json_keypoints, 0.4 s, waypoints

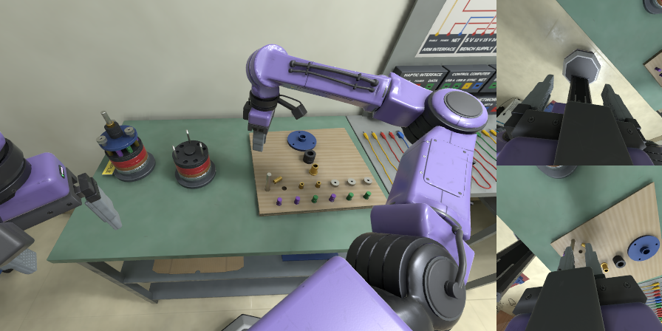R 465 -322 181, 2 4 -100, 64 -77 -2, 24. L 349 85 307, 0 0 -100, 0 -100 0, 94. Base. Head -34 49. Camera 115 -44 592, 55 -37 -75, -57 -83 0
{"right": {"points": [463.1, -326.6, 301.1, 451.3, -305.1, 181.5, 479.5, -339.1, 180.8]}, "left": {"points": [349.1, 85.0, 426.5, 349.1, 27.9, 306.6, 349.0, 141.9, 306.5]}, "base": [0.0, 0.0, 0.000], "head": [-0.600, 0.848]}

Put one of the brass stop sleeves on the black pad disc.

{"right": {"points": [435.7, -395.4, 244.0, 424.3, -348.6, 131.9, 464.2, -367.2, 128.8]}, "left": {"points": [349.0, 84.8, 426.5, 349.1, 27.8, 306.5, 349.0, 141.8, 306.5]}, "base": [0.1, 0.0, 0.000]}
